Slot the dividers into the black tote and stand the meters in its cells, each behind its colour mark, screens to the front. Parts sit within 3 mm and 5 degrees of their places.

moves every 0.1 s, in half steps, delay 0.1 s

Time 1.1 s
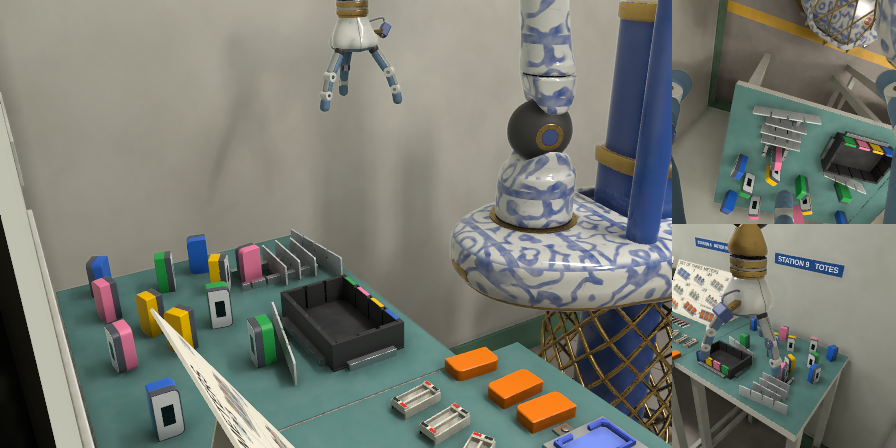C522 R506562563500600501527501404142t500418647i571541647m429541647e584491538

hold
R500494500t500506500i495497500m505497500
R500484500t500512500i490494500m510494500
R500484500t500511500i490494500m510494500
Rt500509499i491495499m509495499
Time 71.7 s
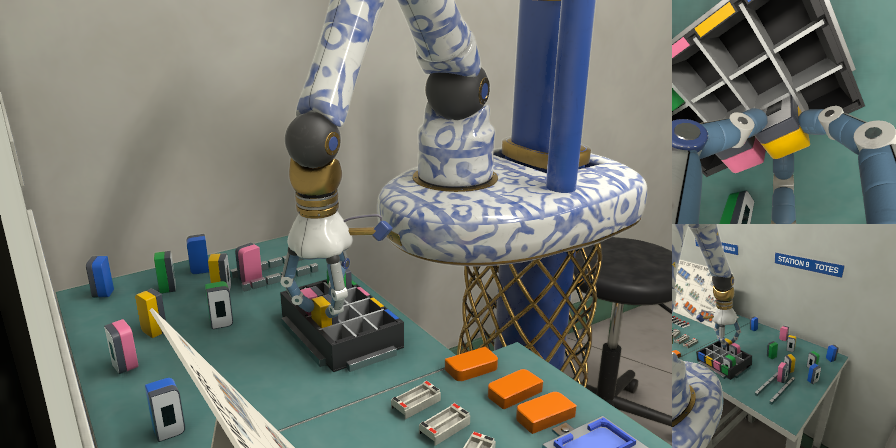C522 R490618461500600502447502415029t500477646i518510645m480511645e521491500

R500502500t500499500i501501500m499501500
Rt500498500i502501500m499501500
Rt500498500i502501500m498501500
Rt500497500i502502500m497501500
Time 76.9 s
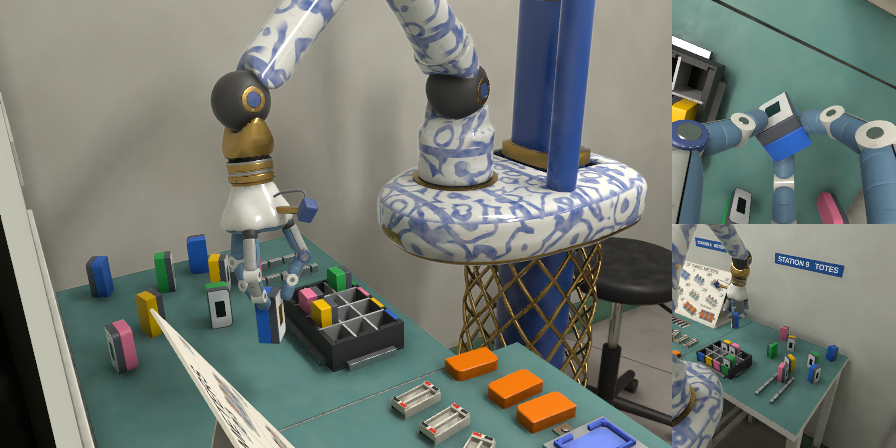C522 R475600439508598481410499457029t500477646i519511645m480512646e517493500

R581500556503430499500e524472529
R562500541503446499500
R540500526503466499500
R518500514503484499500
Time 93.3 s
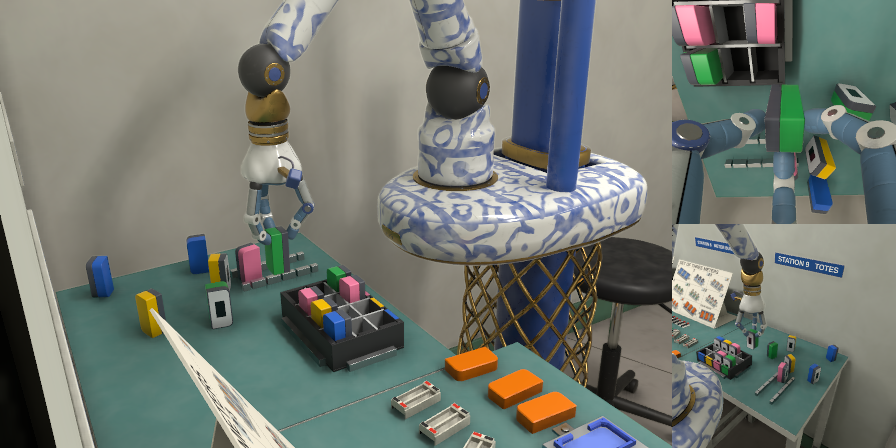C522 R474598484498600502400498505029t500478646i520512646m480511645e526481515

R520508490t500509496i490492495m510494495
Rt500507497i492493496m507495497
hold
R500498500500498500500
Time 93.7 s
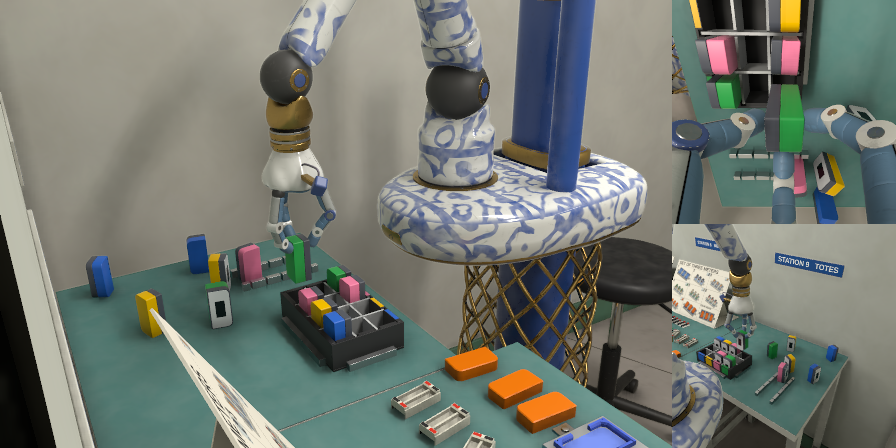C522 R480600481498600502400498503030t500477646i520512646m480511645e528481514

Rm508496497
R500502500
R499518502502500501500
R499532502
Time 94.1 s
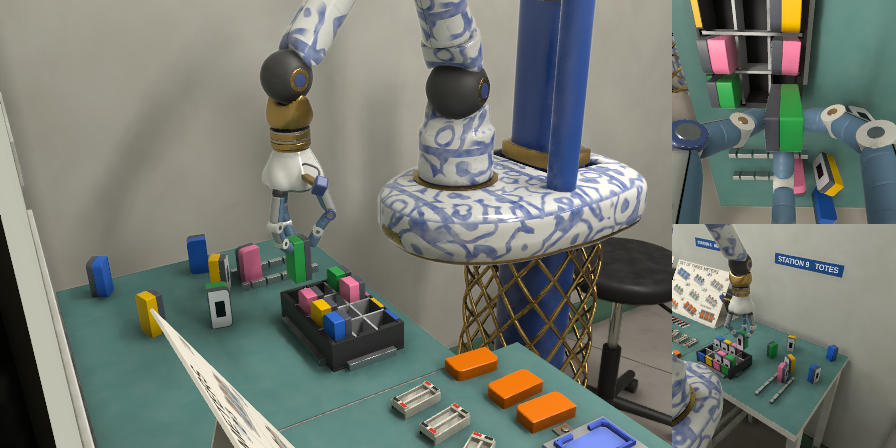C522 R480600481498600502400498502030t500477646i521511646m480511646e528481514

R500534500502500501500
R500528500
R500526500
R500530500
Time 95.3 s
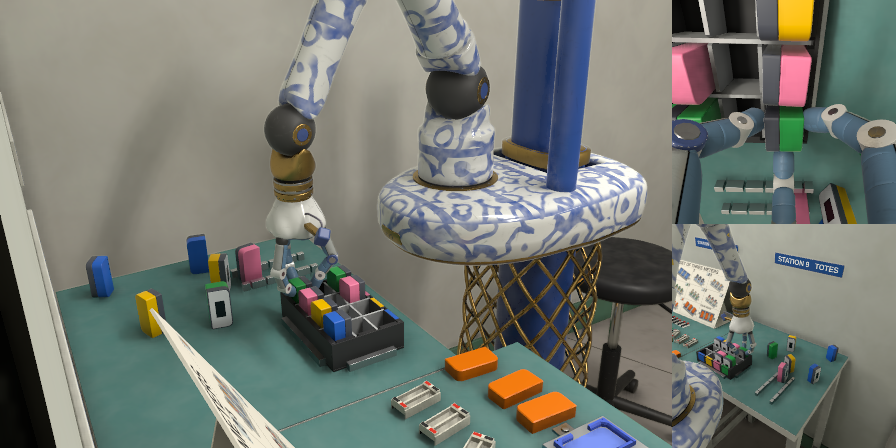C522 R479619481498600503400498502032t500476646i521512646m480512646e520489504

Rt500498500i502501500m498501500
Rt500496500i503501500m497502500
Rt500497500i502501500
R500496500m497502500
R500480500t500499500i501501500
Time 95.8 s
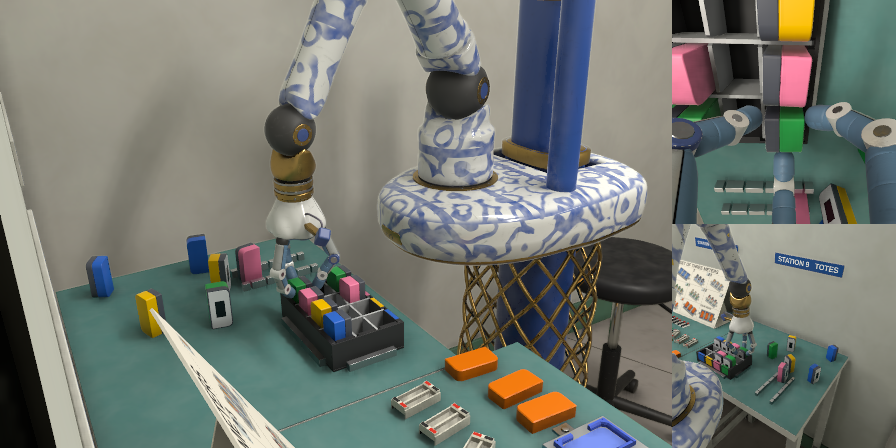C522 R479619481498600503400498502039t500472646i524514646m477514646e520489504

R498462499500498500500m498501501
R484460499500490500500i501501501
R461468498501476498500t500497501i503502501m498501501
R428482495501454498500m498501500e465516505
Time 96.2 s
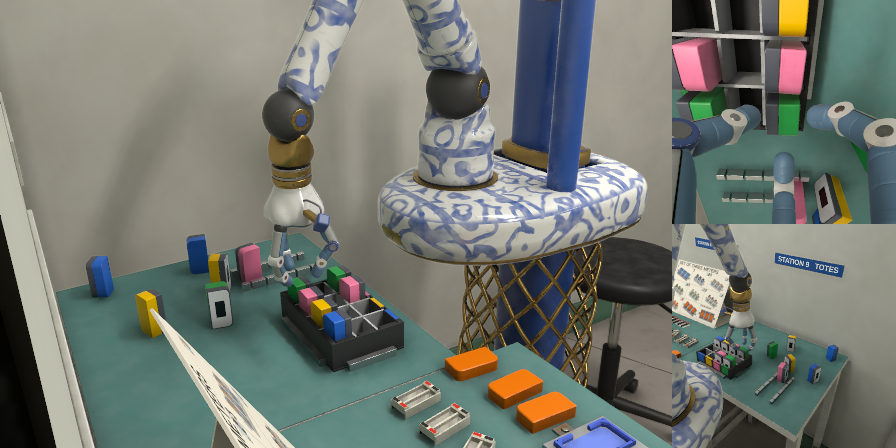C522 R478612481498600503400498498043t500471646i525514646m474515647e522486507

R399494492499436497500e441530502
R383500491499428497500t500499500
R379502492499424497500
R379500492498422499500
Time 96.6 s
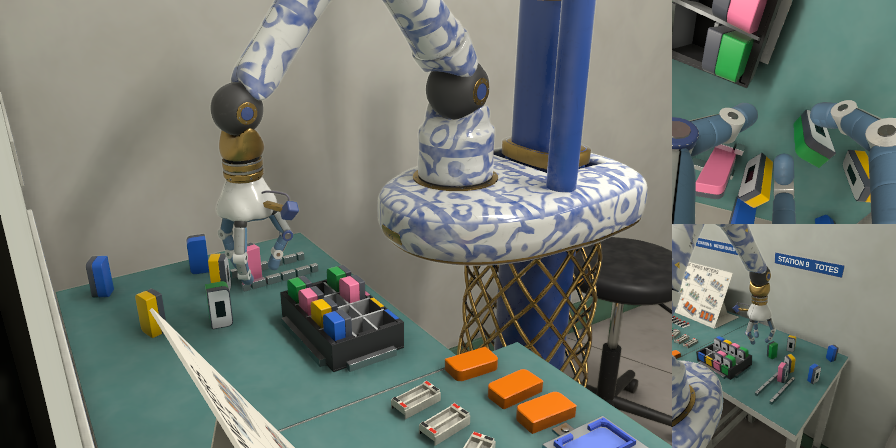C522 R458610479499600502410500457047t500468647i528516647m473516647e510492508

R379500492498422499500
R382504493498424499500
R391510492497430501500
R418518494497448501500
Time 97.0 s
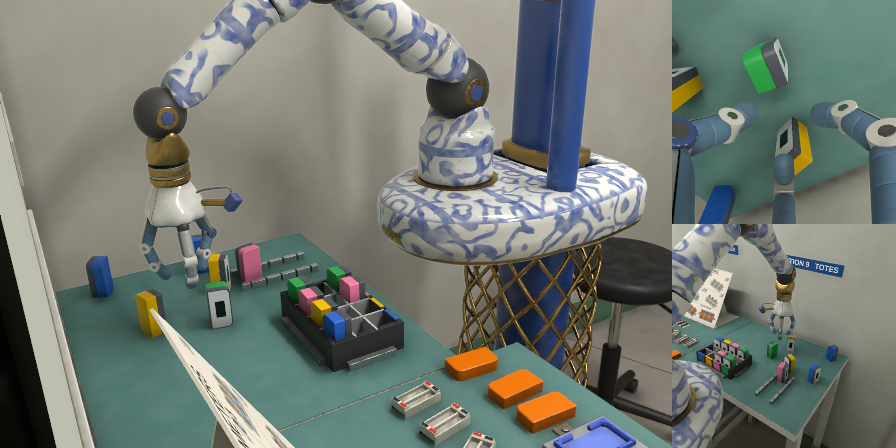C522 R432610478500600502448502415048t500468647i528516647m472516647e493505511

R449522496497466501500
R476516496497482501500
hold
hold
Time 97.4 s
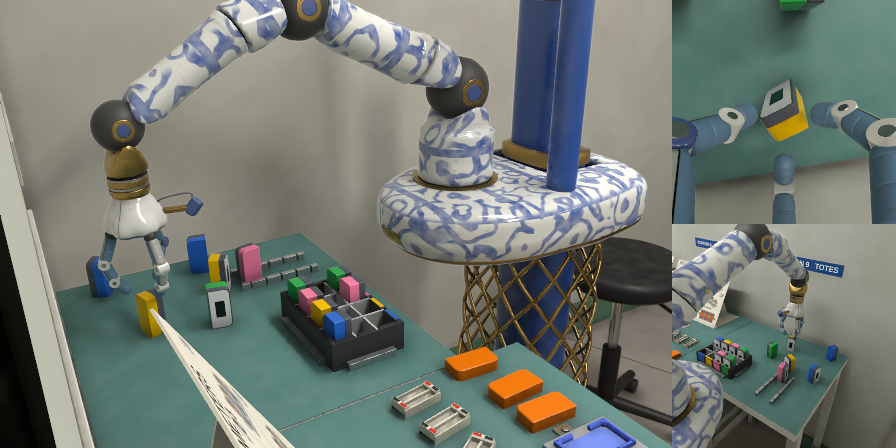C522 R419614477500600500474501403048t500468647i528516647m472516647e484517512

R501500498
hold
R500502500
R500512500
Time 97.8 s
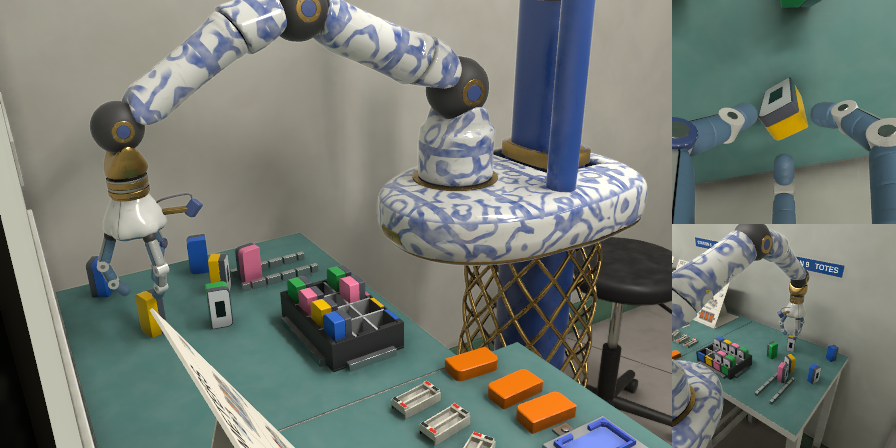C522 R419614477500600500474500403048t500468647i528516647m472516647e484517512

R500522500499500502500t500503500i497498500m502499500
R500524500t500509500i492496500m507496500
R502518501t500512500i489494500m510494500
R500512500t500511500i490494500m510494500
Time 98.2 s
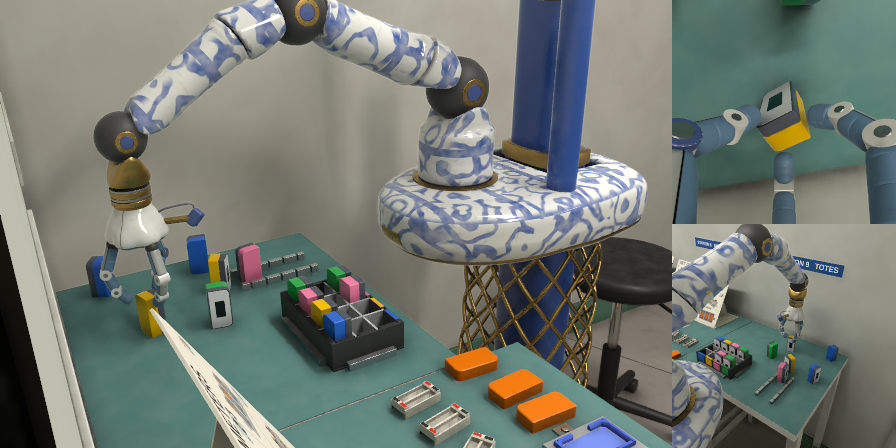C522 R419618477499600500474500403039t500473647i524514647m476514647e484518512

R500506500t500504498i495497498m505497498
Rt500508496i490494495m510494495
Rt500513493i484491491m515490491
hold
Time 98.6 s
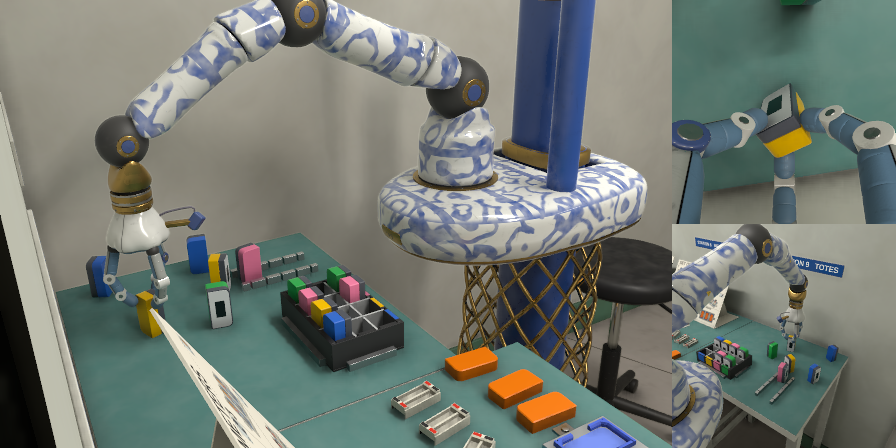C522 R419620477499600500474500403030t500477646i519511647m480512646e483519512

hold
R500480500i486492493
R502458501t500512495
R517432499500502500500
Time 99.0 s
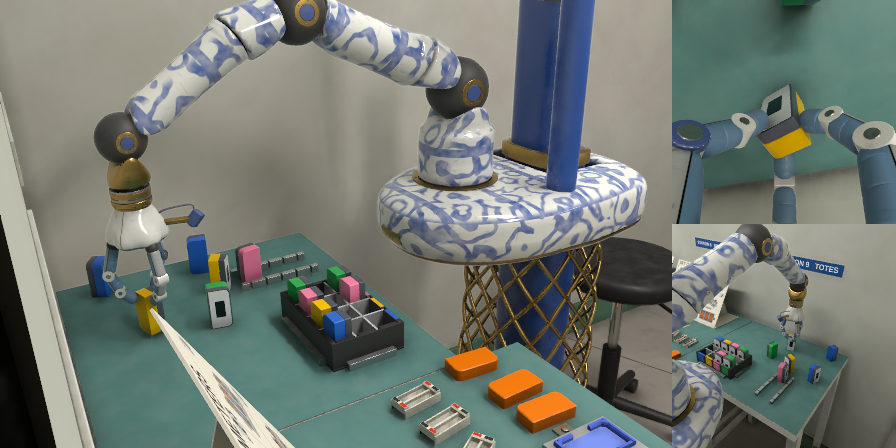C522 R419617477499600500474500403029t500478646i519511646m480512646e484518512

R539416498500504500500
R571412494500508500500
R602424491501512498500
R616452492503512499500
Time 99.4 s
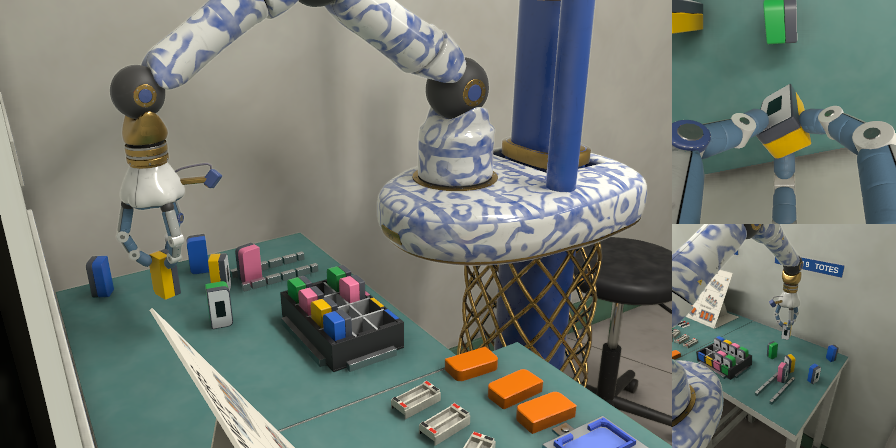C522 R431600476498600500470499405029t500478646i519511646m480512646e492504514

R621480491503512499500
R623494492501514498500
R623498492501514498500
R623500490501514498500m514489493
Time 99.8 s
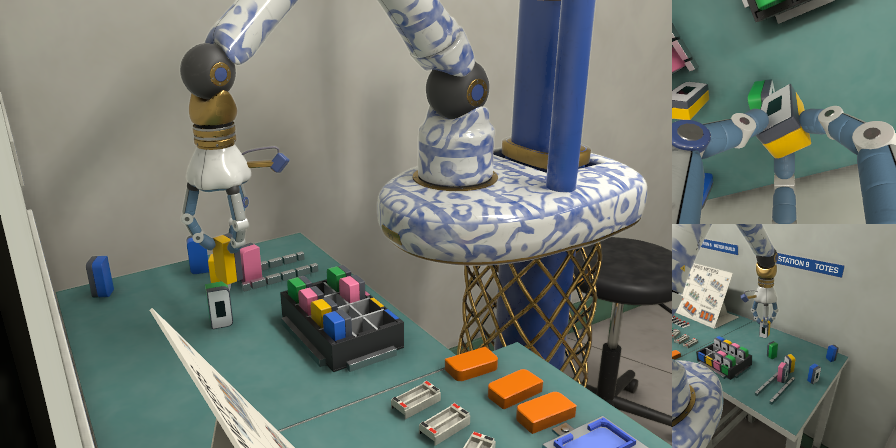C522 R457596474498600500461499408029t500478646i519511646m480512646e509489516

R623500490501514498500
R623500492501514498500
R623500492501514498500
R619502491501512498500
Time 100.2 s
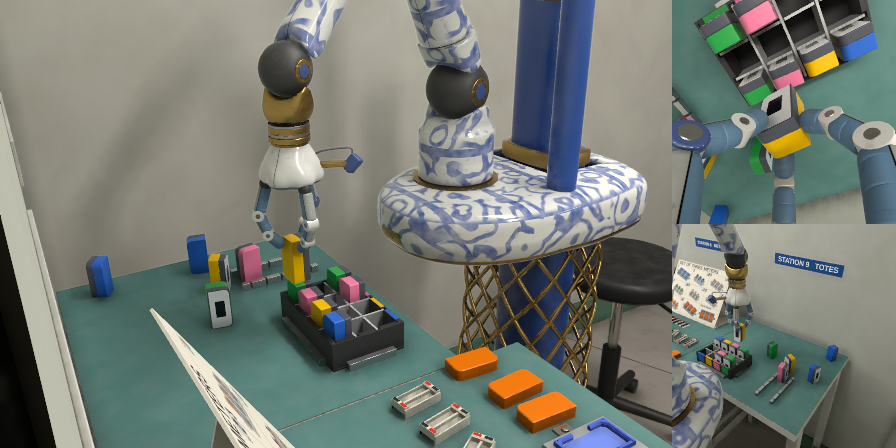C522 R483596472498600500452499413029t500478646i519511646m480512646e524481518

R608508491501512498500
R582516493501510498500
R552522496
R526516498500502500500
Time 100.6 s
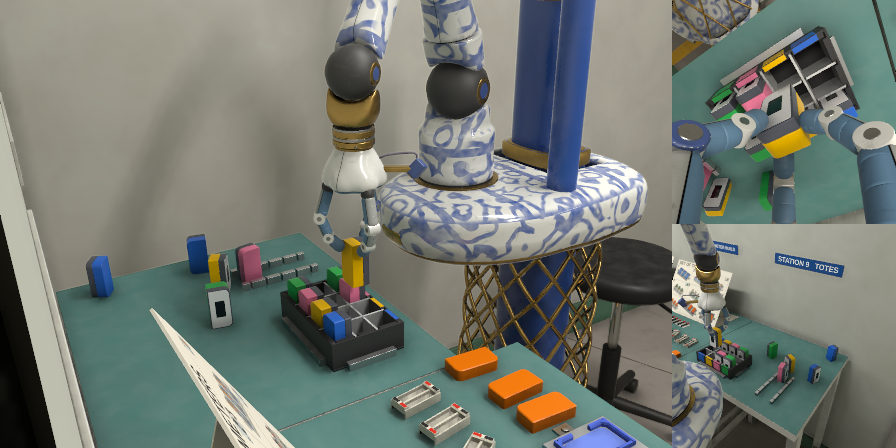C522 R504598470498600500445499417029t500478646i518511646m480512646e534477519

R508506501
R500500500501500498500
hold
hold
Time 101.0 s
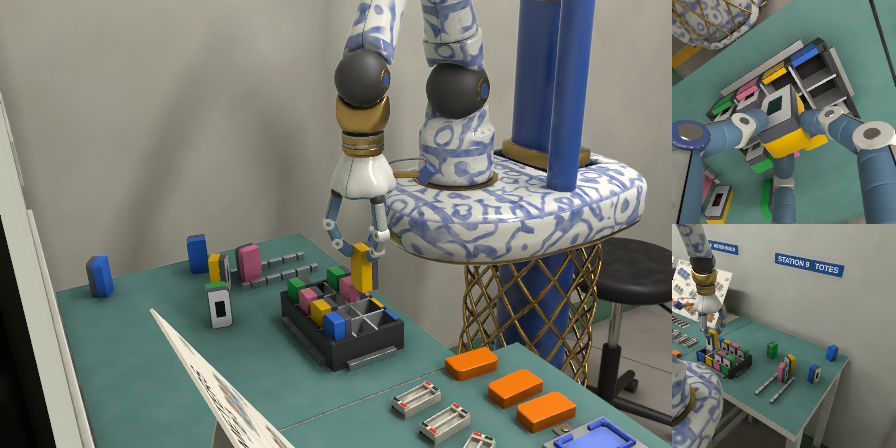C522 R506600470498600501444500417029t500478646i518511646m480512646e534478518

R501518503500498500500
R501534503502496501500i487492493m514489492
R500536500
R500530500
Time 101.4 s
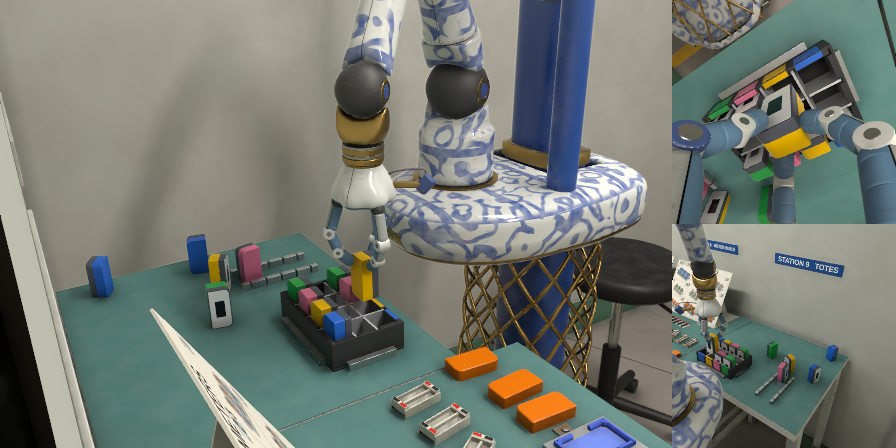C522 R506605470498600502446501416029t500478646i518511646m480511646e532479516

R500528500
R500528500497500501500
R500538500
R500544500
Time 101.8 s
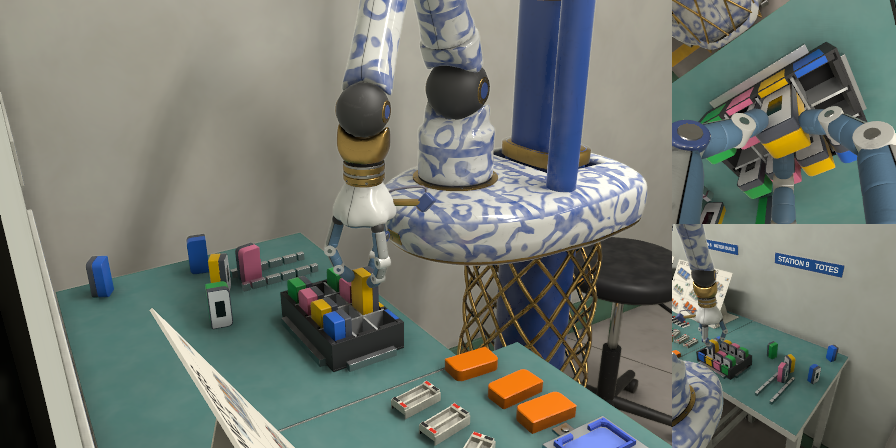C522 R506611470498600501446500416029t500478646i518511646m480511646e529481511

R500536500
R500522500t500509496i491494495m510491494
R502512501t500503499i497498499m504497499
R500506500t500499500i501500500m500501500
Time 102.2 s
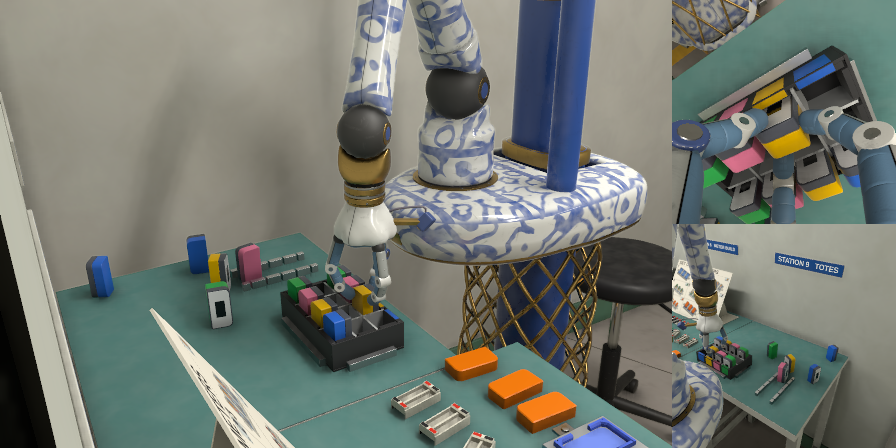C522 R506618470498600501446500416029t500477646i518511646m479511646e526485506

Rt500499500i501501500m499501500
Rt500498500i502501500m499501500
Rt500498500i502501500m498501500
Rt500496500i505503500m496502500
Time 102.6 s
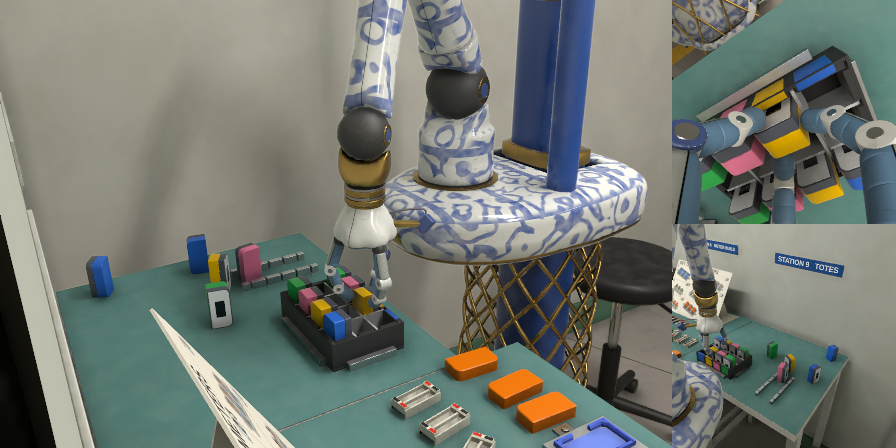C522 R506619470498600501446499416033t500475647i520512646m478513646e526485505

Rt500496500
hold
R500496500i502501501
R500482500
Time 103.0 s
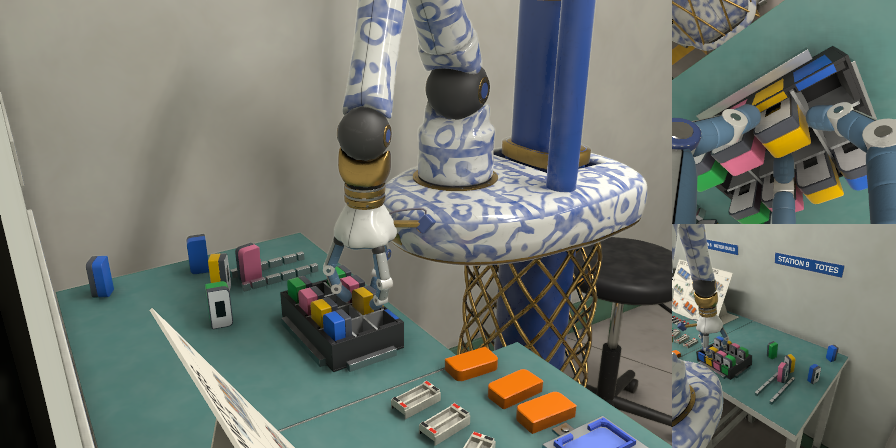C522 R506619470498600501446499416042t500471647i525514646m474515647e526485505

R497464501
R486452504500506500500
R466452508500514500500
R435470512500524500500
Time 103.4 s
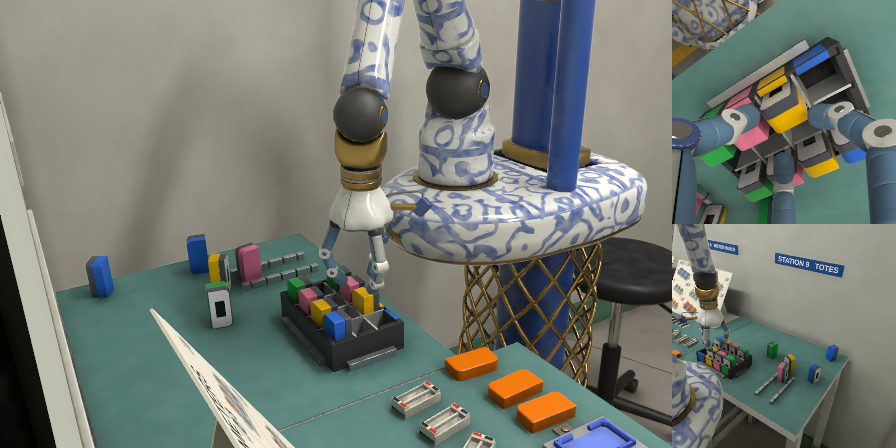C522 R503611470498600500443499418043t500470647i526515647m474515647e528482510

R406488518500534500500t500498500i502501500m498501500
R390498521500540500500
R385500523498542499500t500498500
R384500525498542499500
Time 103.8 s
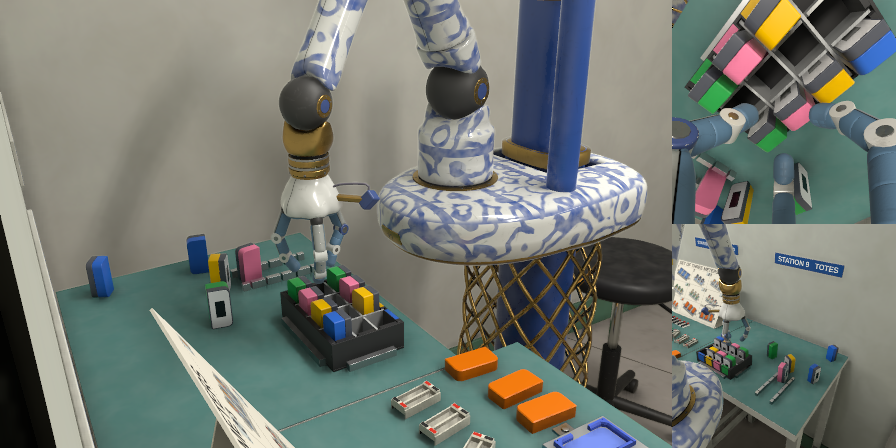C522 R483608474499600501424500435046t500469647i527515647m473516647e522483513

R384502525500542500500
R389508523499540502500
R398514521499538502500
R423524517499528502500
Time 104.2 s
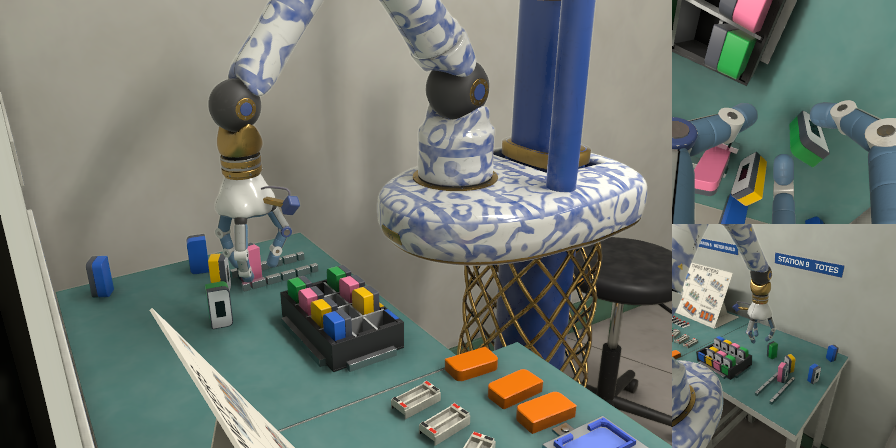C522 R459609480500600501408500461047t500468647i527516647m472516647e511490512

R450532511499518502500
R477522505
hold
hold
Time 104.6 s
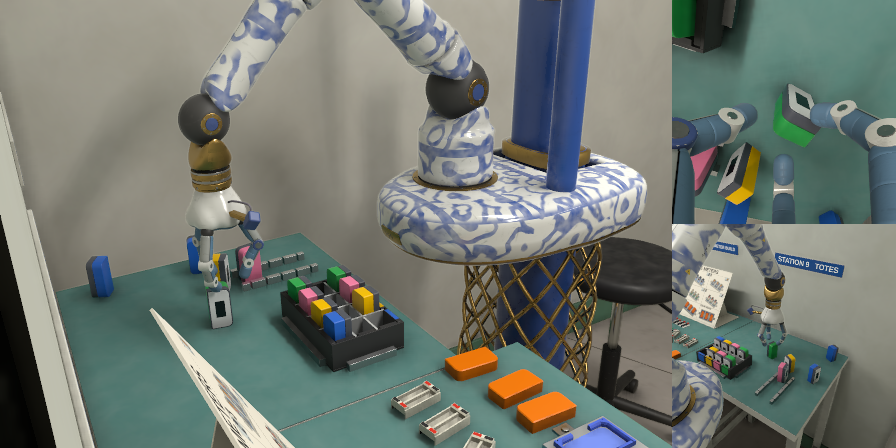C522 R449614482499600500404500472047t500468647i527516647m472516647e503496510

R500500500500500500500
hold
R500506500
R503516499
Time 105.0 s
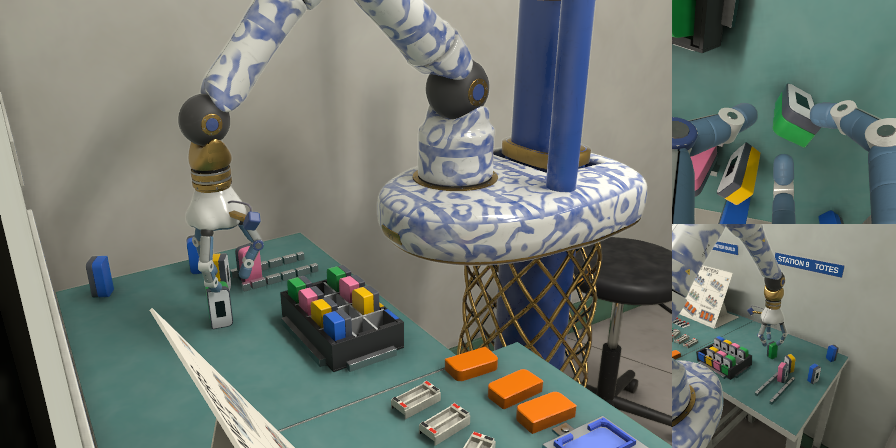C522 R449614482499600500404500472047t500468647i527516647m472516647e503496510

R501522498t500505500i494497500m505497500
R500520500t500511500i489494500m510495500
R499514502t500512500i489494500m510494500
R500508500t500502499i497498498m503499499
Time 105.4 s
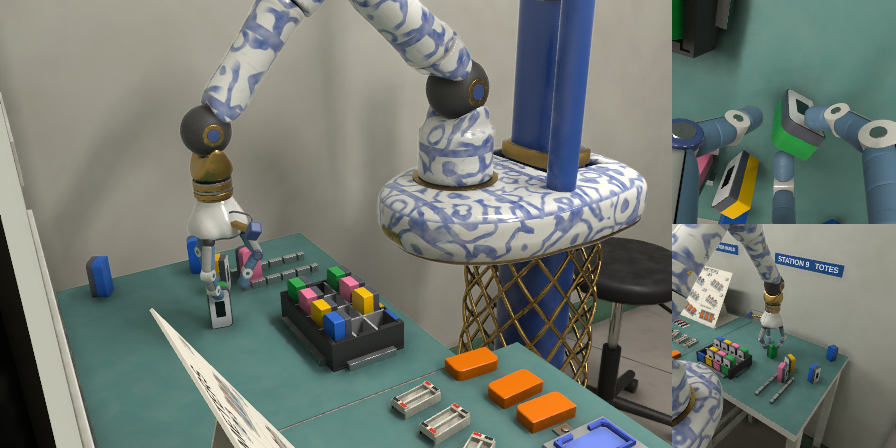C522 R449618482499600501404500472034t500475647i521512647m478513647e501498509

R500504500t500502498i494497496m506497497
Rt500504497i490495494m509496495
Ri490495496
R500500500
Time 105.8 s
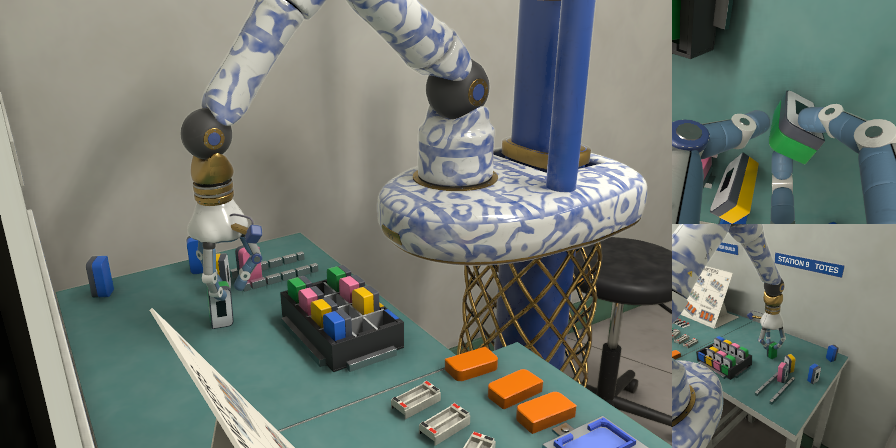C522 R449619482499600500404500472026t500481644i520508645m479509645e501499509

Rt500501500i491498497
hold
hold
R502482501500498500500
R508460502500490500500
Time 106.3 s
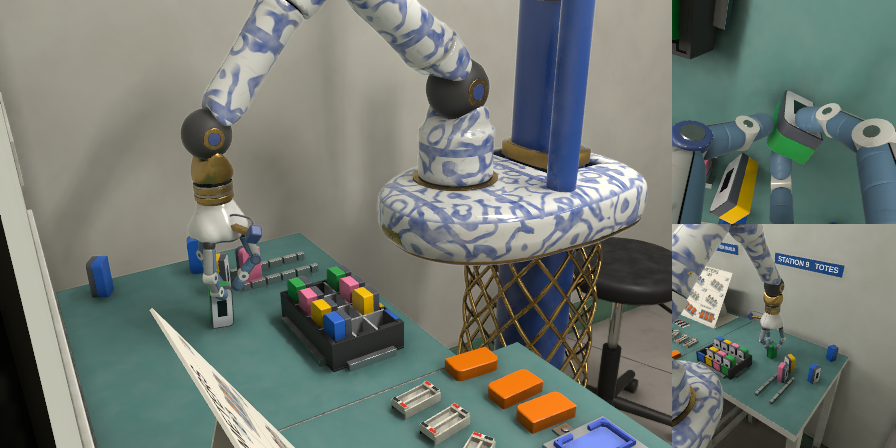C522 R449619482499600500404500472025t500482644i519507645m479509645e500499509

R524436504500470500500
R538420506501450498500
R554416509501428498500
R564424510503412499500
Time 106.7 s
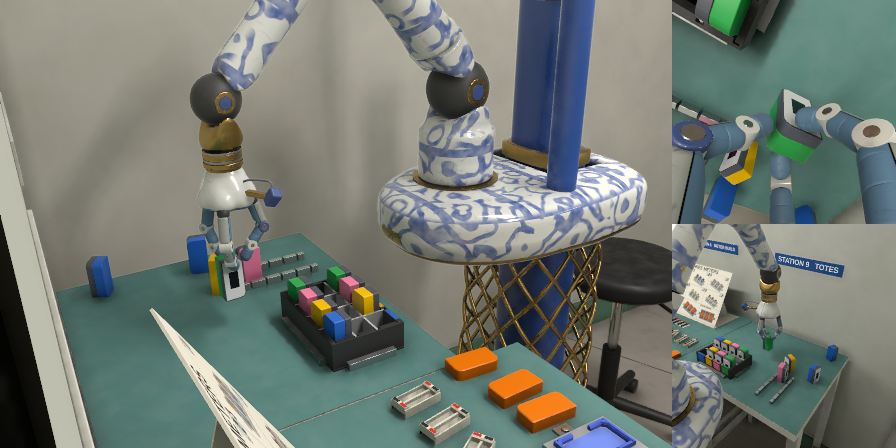C522 R455605483499600500415499447025t500482644i519507645m479509645e507491514

R568448510503406499500
R570474510503406497500
R570490512505406497500
R570498510504406499500
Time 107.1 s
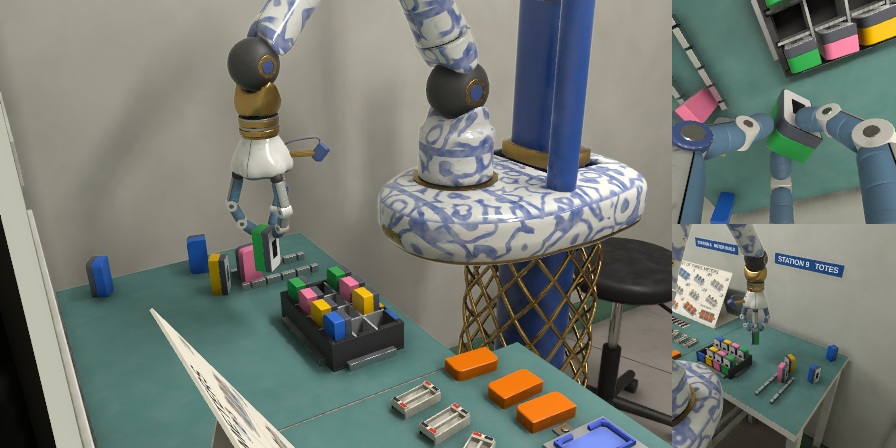C522 R470595485499600502469501405025t500482644i519507645m479509645e519481523

R566504509503410499500
R562508510503418499500
R546516509503438499500
R528520505502460501500
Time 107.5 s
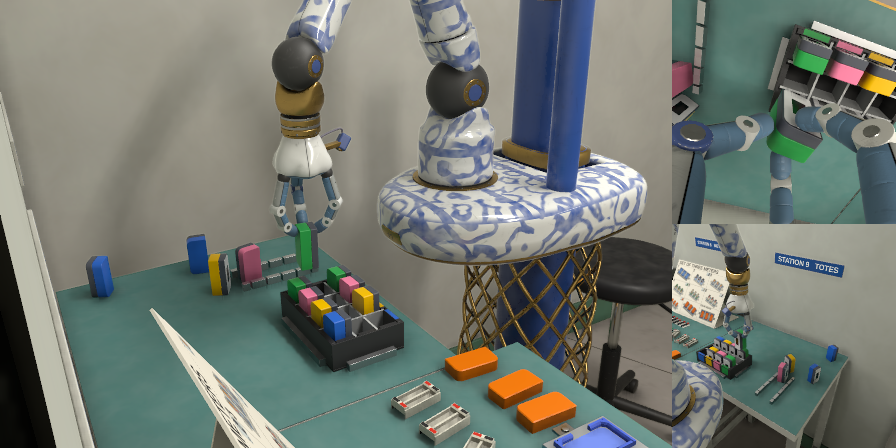C522 R484596487497600503532504405025t500482644i519507645m479509645e526477528

R512516502500482500500
hold
hold
R500498500
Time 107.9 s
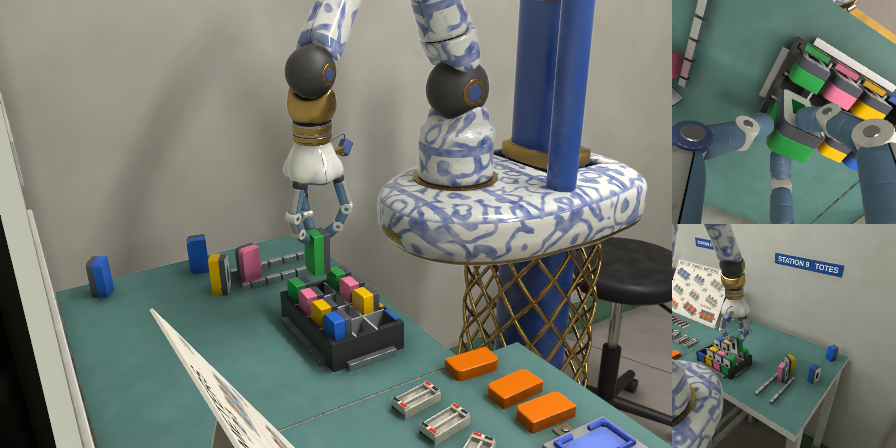C522 R486599488496600503544504410025t500482644i519507645m479509645e526477528

hold
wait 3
R499518502495500496500
R501534503489500494500
R499536502
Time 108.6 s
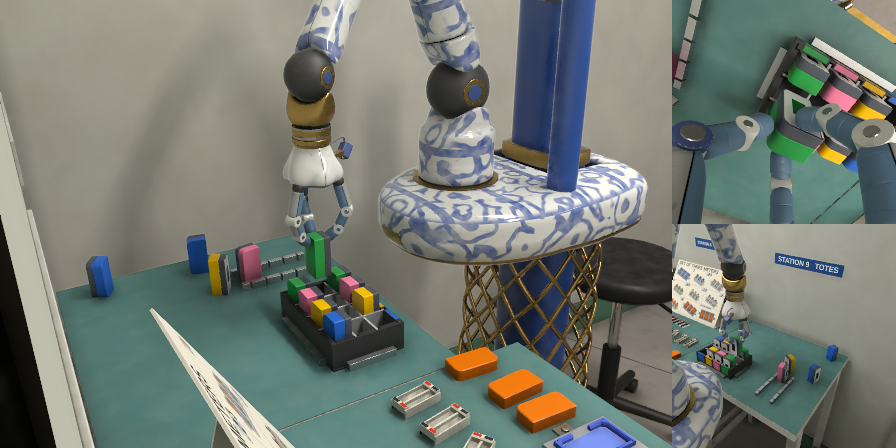C522 R487602488498600500544501410025t500482644i519507645m479509645e525478528

R502530501
R501528498
R500526500
R499520502
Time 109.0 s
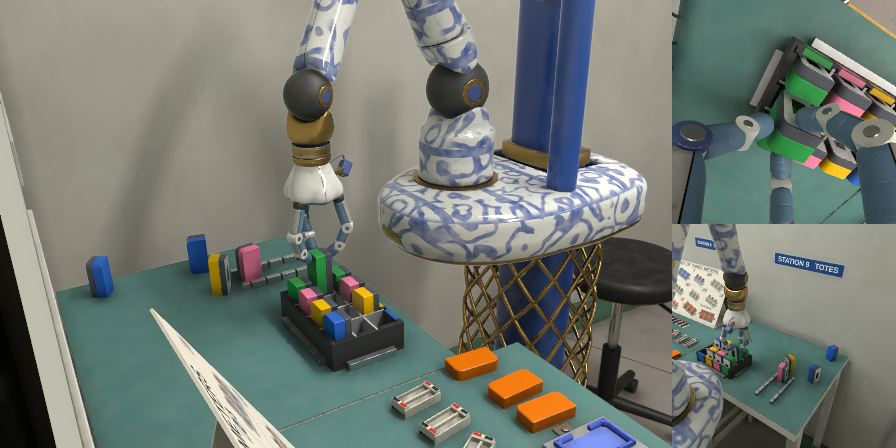C522 R487609488499600498544499410025t500482644i519507645m479509645e520480526

R499514502
R499514502
R500516500
R500512500t500497501i495501499m506500499
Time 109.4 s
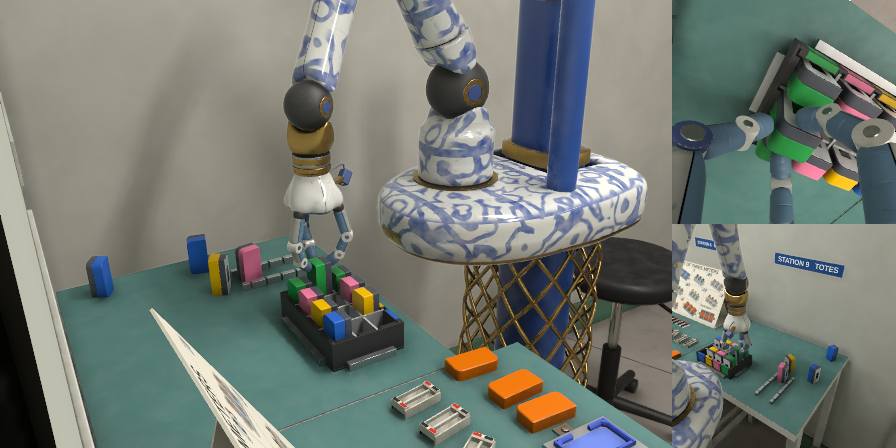C522 R487613488499600498544499410025t500482644i519507645m479509645e517482524

R500506500t500492502i502505500m500503500
Rt500489502i506507501m496506501
Rt500491502i506507501m495506501
Ri505505501
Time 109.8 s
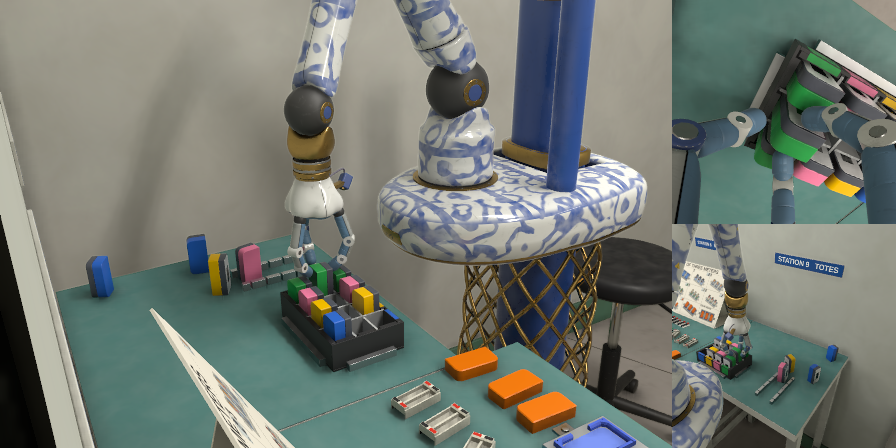C522 R487614488499600498544499410036t500474646i523513646m477513646e516483523

Ri502502501
Rt500499500i501500500m499500500
R499498502
R490488511500494500500
R475478525500484500500
